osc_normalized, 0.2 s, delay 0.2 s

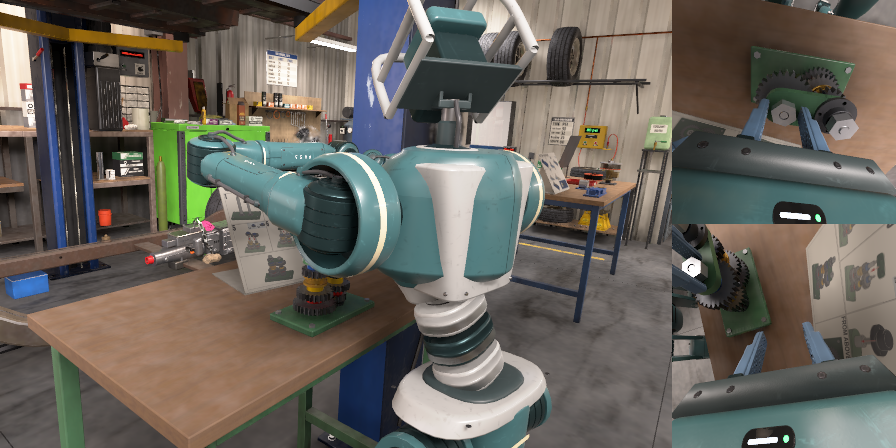R 460 -147 1018, -5 57 -82, 100 9 1, 51. L 333 -32 1019, 0 0 -100, -11 99 0, 42. Base. Camera -451 655 1305, 74 -64 -22, -65 -76 4

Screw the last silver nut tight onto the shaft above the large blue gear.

[0.000, 0.000, 0.000, 0.000, 0.000, 0.000, 0.07, 0.000, 0.000, 0.000, 0.001, 0.000, 0.637, 0.24, 0.000, 0.000, 0.000]
